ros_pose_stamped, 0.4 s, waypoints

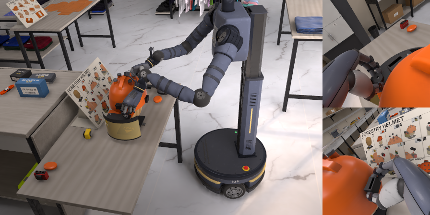R 609 109 225, 21 88 -42, 97 -24 0, 29, tips 17 24 124, 25 69 125, 9 69 125, -10 43 56, -22 42 51. L 629 405 197, 26 1 -97, -47 -87 -13, 18, tips 15 -31 124, 24 -64 125, 6 -64 125, -10 -41 59, -21 -40 53. Base. Camera 340 1726 1163, 6 -81 -58, -100 -2 -9
right_pose: {position: {x: 0.6094, y: 0.1089, z: 0.2252}, orientation: {x: -0.664, y: -0.521, z: -0.421, w: 0.332}}
right_gripper: {position: 0.0293}
right_thumb: {thumb_x: 0.0168, thumb_y: 0.0243, thumb_z: 0.1242}
right_index: {index_x: 0.0250, index_y: 0.0686, index_z: 0.1253}
right_middle: {middle_x: 0.0091, middle_y: 0.0687, middle_z: 0.1250}
right_ring: {ring_x: -0.0103, ring_y: 0.0431, ring_z: 0.0559}
right_little: {little_x: -0.0221, little_y: 0.0420, little_z: 0.0507}
left_pose: {position: {x: 0.6292, y: 0.4049, z: 0.1970}, orientation: {x: -0.959, y: 0.249, z: -0.126, w: 0.037}}
left_gripper: {position: 0.0181}
left_thumb: {thumb_x: 0.0149, thumb_y: -0.0307, thumb_z: 0.1241}
left_index: {index_x: 0.0237, index_y: -0.0638, index_z: 0.1248}
left_middle: {middle_x: 0.0056, middle_y: -0.0638, middle_z: 0.1248}
left_ring: {ring_x: -0.0099, ring_y: -0.0407, ring_z: 0.0589}
left_little: {little_x: -0.0214, little_y: -0.0398, little_z: 0.0535}
base: {forward: 0.0000, left: 0.0000, turn_left: 0.000}

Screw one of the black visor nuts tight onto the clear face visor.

right_pose: {position: {x: 0.6093, y: 0.1087, z: 0.2248}, orientation: {x: -0.664, y: -0.521, z: -0.421, w: 0.332}}
right_gripper: {position: 0.0144}
right_thumb: {thumb_x: 0.0221, thumb_y: 0.0684, thumb_z: 0.1025}
right_index: {index_x: 0.0208, index_y: 0.0437, index_z: 0.1162}
right_middle: {middle_x: 0.0056, middle_y: 0.0465, middle_z: 0.1149}
right_ring: {ring_x: -0.0107, ring_y: 0.0425, ring_z: 0.0557}
right_little: {little_x: -0.0217, little_y: 0.0420, little_z: 0.0506}
left_pose: {position: {x: 0.6292, y: 0.4058, z: 0.1954}, orientation: {x: -0.934, y: 0.333, z: -0.129, w: 0.025}}
left_gripper: {position: 0.0031}
left_thumb: {thumb_x: 0.0170, thumb_y: -0.0496, thumb_z: 0.1171}
left_index: {index_x: 0.0226, index_y: -0.0549, index_z: 0.1219}
left_middle: {middle_x: 0.0056, middle_y: -0.0549, middle_z: 0.1208}
left_ring: {ring_x: -0.0100, ring_y: -0.0411, ring_z: 0.0570}
left_little: {little_x: -0.0214, little_y: -0.0408, little_z: 0.0515}
